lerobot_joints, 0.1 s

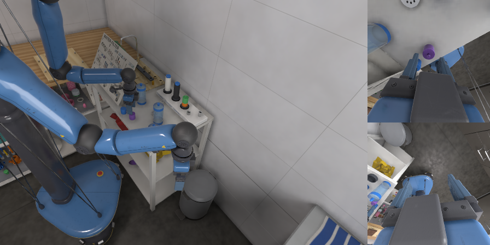R joints 9 30 85 0 -115 -9, 592 -300 240, 0 0 -100, 0 -100 0, 94. L joints -2 -14 111 0 -97 -6, 348 205 77, 0 0 -100, -14 -99 0, 51. Torso joints 815. Base. Camera 523 -698 931, 10 69 -72, 99 -4 11
{"right_j1.pos": 9.4, "right_j2.pos": 30.2, "right_j3.pos": 84.5, "right_j4.pos": 0.0, "right_j5.pos": -114.7, "right_j6.pos": -9.4, "right_grip.pos": 100, "left_j1.pos": -2.0, "left_j2.pos": -13.9, "left_j3.pos": 111.0, "left_j4.pos": 0.2, "left_j5.pos": -97.2, "left_j6.pos": -5.9, "left_grip.pos": 55, "t1.pos": 815.0, "forward.pos": 0.0, "left.pos": 0.0, "turn_left.pos": 0.0}

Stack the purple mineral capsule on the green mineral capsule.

{"right_j1.pos": 9.3, "right_j2.pos": 30.3, "right_j3.pos": 84.4, "right_j4.pos": 0.0, "right_j5.pos": -114.7, "right_j6.pos": -9.3, "right_grip.pos": 100, "left_j1.pos": -1.9, "left_j2.pos": -13.9, "left_j3.pos": 110.5, "left_j4.pos": 0.3, "left_j5.pos": -96.7, "left_j6.pos": -5.9, "left_grip.pos": 55, "t1.pos": 814.9, "forward.pos": 0.1, "left.pos": -0.1, "turn_left.pos": 0.0}
